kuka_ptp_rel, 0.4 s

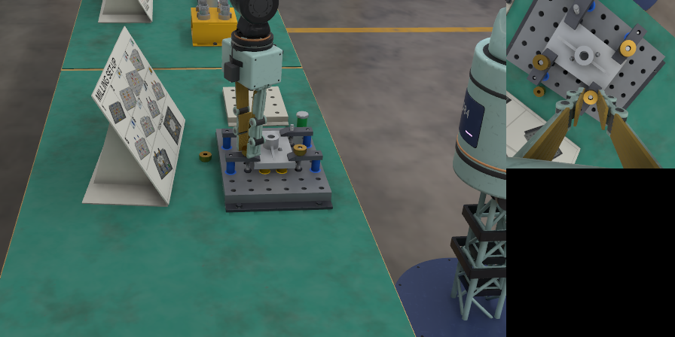R joints -13 45 112 0 23 165, 725 160 97, 0 0 -100, -47 88 0, 28. Torso joints 221. Camera 902 1644 904, -11 -86 -50, -99 11 3

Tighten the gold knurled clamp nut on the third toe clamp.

PTP_REL {A1 0.00, A2 0.01, A3 0.00, A4 0.01, A5 0.00, A6 0.59}
GRIP(43.7)
